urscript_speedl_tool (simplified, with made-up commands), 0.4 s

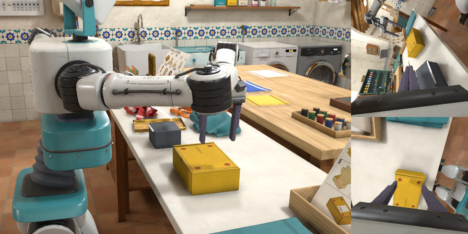R 129 396 1100, -4 99 14, -97 0 -26, 85. L -108 403 1523, 74 33 -58, -49 86 -13, 0. Base. Camera 578, 0 29 96, 100 -1 0

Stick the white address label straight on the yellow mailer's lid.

right: speedl(in_tool([0.000, 0.000, 0.000, 0.00, 0.00, 0.00]), a=5)
right: rq_move(86)
left: speedl(in_tool([0.022, -0.005, 0.040, 0.00, 0.00, 0.00]), a=5)
left: rq_move(255)
set_base([0.000, 0.000, 0.000])
